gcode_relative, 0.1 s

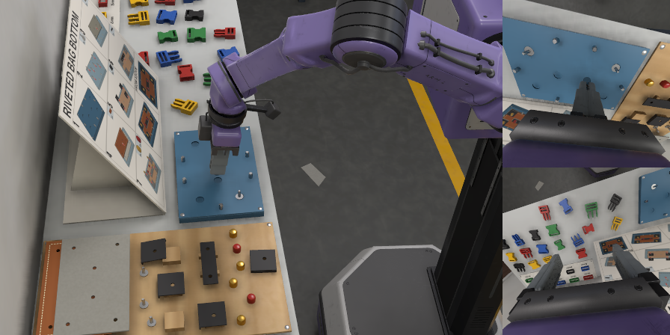R 597 -266 1104, 0 0 -100, 0 100 0, 94. L 528 100 904, 14 1 -99, -8 100 0, 4. Base. Camera 510 1043 1848, -3 -70 -71, -100 4 1

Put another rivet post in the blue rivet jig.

T2 G91 G1 X-0.1 Y0.1 Z-7.0 A0.0 B0.0 C0.0 S0.0
